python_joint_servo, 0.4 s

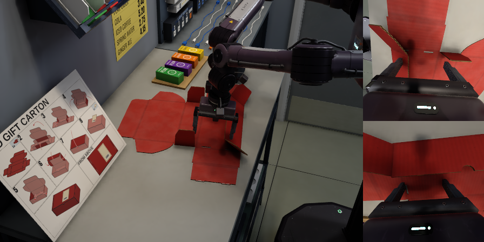R joints 92 33 -116 84 -66 4 154, 522 -193 15, 0 0 -100, 23 97 0, 99. L joints 94 2 -113 65 -67 9 53, 561 -11 54, 9 -2 -100, 97 -21 9, 110. Torso joints 764. Base. Camera 727 1039 891, -5 -80 -60, -100 6 -1
right.servo_j([1.605, 0.582, -2.018, 1.470, -1.145, 0.065, 2.695])
right.gripper.move(0.099)
left.servo_j([1.634, 0.029, -1.980, 1.127, -1.164, 0.158, 0.926])
left.gripper.move(0.110)
torso.move(0.764)
base.move(0.000, 0.000, 0.000)

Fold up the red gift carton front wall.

right.servo_j([1.590, 0.575, -2.040, 1.458, -1.116, 0.063, 2.676])
right.gripper.move(0.100)
left.servo_j([1.670, 0.147, -1.911, 1.403, -1.247, 0.114, 1.054])
